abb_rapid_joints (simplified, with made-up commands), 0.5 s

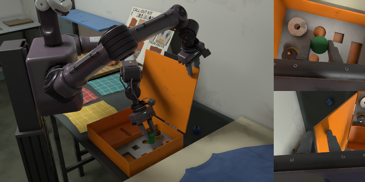R joints 133 28 -121 78 -63 39 30, 612 -128 1134, 24 30 -92, -85 -40 -35, 32. L joints 90 4 -103 101 -55 -20 -55, 408 -161 863, 26 -39 -88, -84 -54 0, 36. Torso joints 684. Base. Camera 175 -1244 1646, 15 88 -45, 98 -20 -6
T_ROB_R: MoveAbsJ [133.0,28.3,-120.9,78.3,-63.1,38.8,30.1], v10, fine, tool0;
T_ROB_R: g_MoveTo 31.8;
T_ROB_L: MoveAbsJ [90.0,4.3,-102.5,101.2,-55.2,-19.9,-55.2], v10, fine, tool0;
T_ROB_L: g_MoveTo 35.9;
Set_torso [683.8];
Set_base [0.0,0.0,0.0];

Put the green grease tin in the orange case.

T_ROB_R: MoveAbsJ [132.9,28.3,-120.9,78.3,-63.0,38.8,30.1], v10, fine, tool0;
T_ROB_R: g_MoveTo 31.6;
T_ROB_L: MoveAbsJ [88.2,0.2,-103.8,93.7,-52.8,-18.9,-58.4], v80, fine, tool0;
T_ROB_L: g_MoveTo 33.3;
